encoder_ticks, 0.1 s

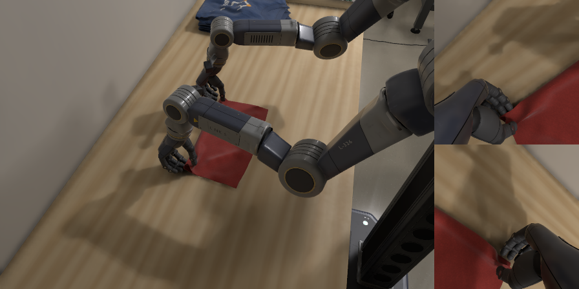R joints 6 40 -28 55 14 -80 17, 559 -130 28, -43 0 -90, 90 1 -43, 18, tips 15 30 124, 21 64 125, 4 64 125, -13 64 122, -27 66 109. L joints 4 38 -21 57 10 -81 13, 557 142 28, -42 0 -91, -91 0 42, 18, tips 15 -30 125, 21 -64 125, 4 -64 125, -12 -63 122, -27 -65 109. Torso joints 681. Base. Camera 280 662 778, 22 -61 -76, -95 -31 -3
2115,2499,1731,2676,2209,1140,2238,18,15,30,124,21,64,125,4,64,125,-13,64,122,-27,66,109,2094,2477,1814,2694,2159,1131,2200,18,15,-30,125,21,-64,125,4,-64,125,-12,-63,122,-27,-65,109,681,0,0,2048

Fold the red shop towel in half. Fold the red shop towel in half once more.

2118,2493,1727,2694,2199,1147,2243,23,15,26,124,21,68,125,4,68,125,-13,68,122,-27,70,109,2092,2478,1811,2701,2150,1136,2206,23,15,-26,125,21,-68,125,4,-68,125,-12,-67,122,-27,-69,109,681,0,0,2048
